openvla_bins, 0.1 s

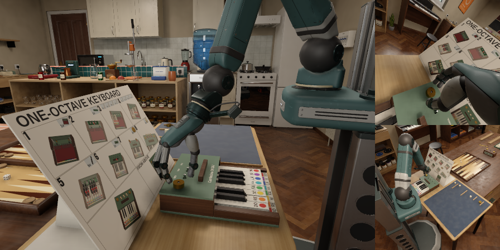R -19 113 523, 4 98 19, -93 11 -34, 39, tips 15 20 124, 24 74 126, 7 74 125. Base. Camera 341, -1 -96 -28

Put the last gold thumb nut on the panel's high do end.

133 121 137 129 127 129 105 128 128 128 128 128 128 128 128 128 128 128 128
